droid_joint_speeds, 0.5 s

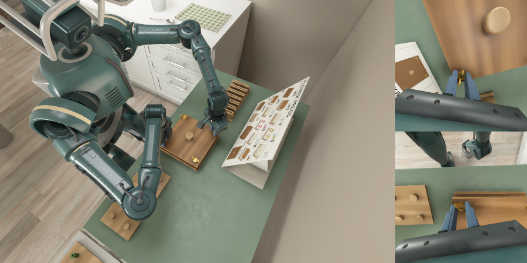R joints 73 36 -87 135 -105 94 110, 278 -96 913, 0 0 -100, 22 98 0, 20. L joints 96 5 -110 75 101 -73 -78, 491 -20 912, 0 0 -100, -57 82 0, 17. Torso joints 405. Base. Camera 478 -495 1680, -7 52 -85, 99 12 -1

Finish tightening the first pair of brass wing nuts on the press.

[-0.02, 0.00, 0.02, 0.00, -0.01, 0.00, 0.18, 0.88, 0.00, 0.00, 0.00, 0.00, 0.00, 0.00, 0.00, 0.91, 0.000, 0.000, 0.000, 0.000]
